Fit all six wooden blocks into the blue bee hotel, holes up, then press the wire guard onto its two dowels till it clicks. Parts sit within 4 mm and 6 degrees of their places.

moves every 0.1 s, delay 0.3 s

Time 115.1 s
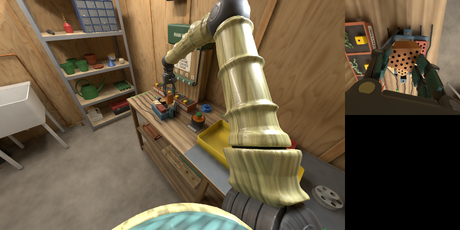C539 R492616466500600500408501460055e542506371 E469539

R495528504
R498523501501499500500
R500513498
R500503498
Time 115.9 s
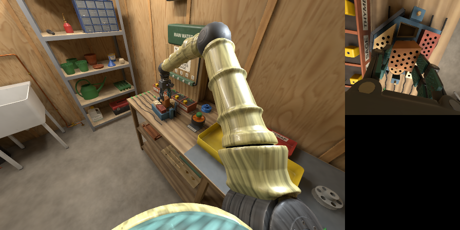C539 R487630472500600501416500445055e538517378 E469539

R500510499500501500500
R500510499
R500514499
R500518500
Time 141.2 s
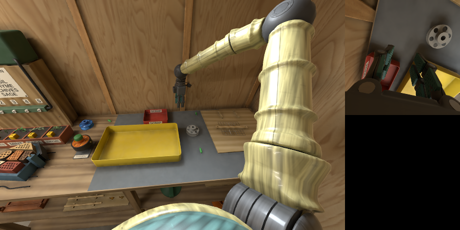C539 R514623439500600500520501402048e585503363 E469539

B500500440
R498499499 B500500446
B500500452
B500500458
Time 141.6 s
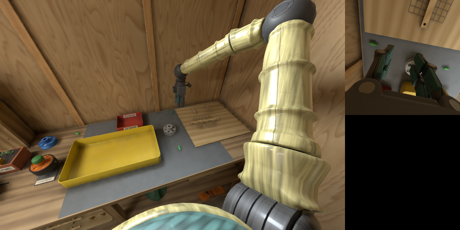C539 R514623439500600501520501402048e588503361 E469539

R498500500 B500500464
B500500471
B500500479
R498499499 B500500487
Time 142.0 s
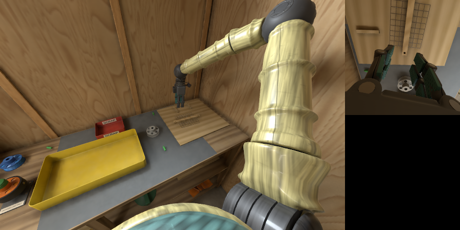C539 R514623439500600501520501402048e586503362 E469539

R497499499 B500500494
hold
hold
hold
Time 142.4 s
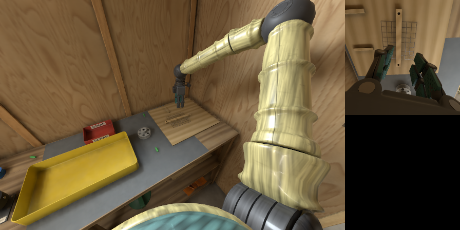C539 R513623439500600501520501402048e584503363 E469539

R500507502500497500500
R500517504500493500500
R500527507500489500500
R500533509500487500500
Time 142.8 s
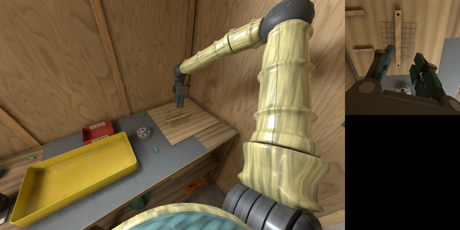C539 R513623439500600501521501402048e584504364 E469539

R501538509500488500500
R500539507500490500500e497526516
R500534504500493500500
R500527501
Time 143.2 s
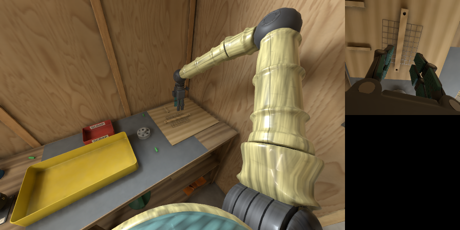C539 R513636442500600500537500407048e582513370 E469539

R499514499
hold
R499499499
hold
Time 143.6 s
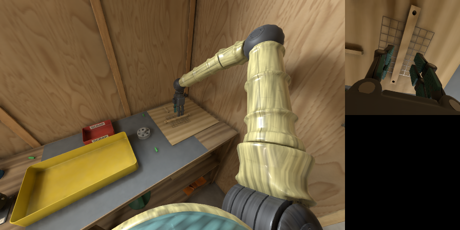C539 R513650444500600499544499410048e580520374 E469539

R500500500
hold
R501499499
hold
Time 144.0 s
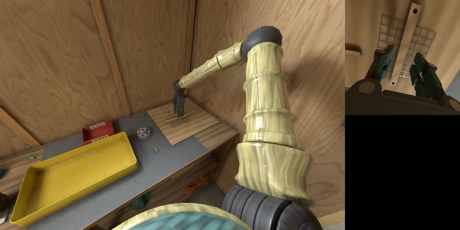C539 R513650444500600500544500410048e580520374 E469539

R501499500
hold
hold
hold
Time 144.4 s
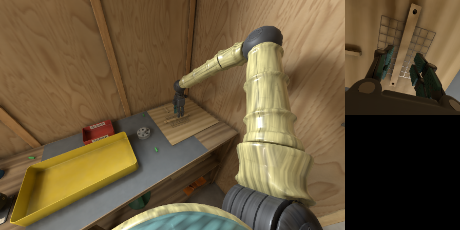C539 R514650444500600500544500410048e580520374 E469539

R498507499500499501500
R497516499500499502500
R497520499
R497519500500500501488
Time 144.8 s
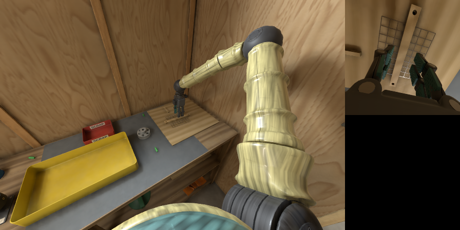C539 R514651444500600500545500410048e580520375 E469539

R498515499
R499510499
R500505499
hold
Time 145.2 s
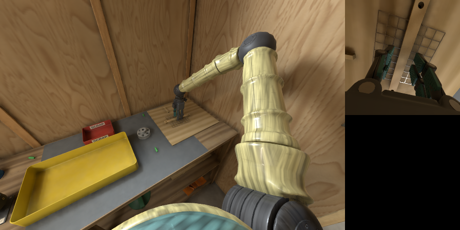C539 R513659444498600500545500411040e579524376 E469539

hold
R499499499500500500476
hold
R500500500
hold
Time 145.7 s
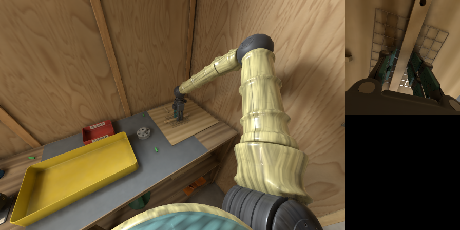C539 R513661444498600500545501411036e578525377 E469539

hold
hold
R500489499
R500475499e509490493
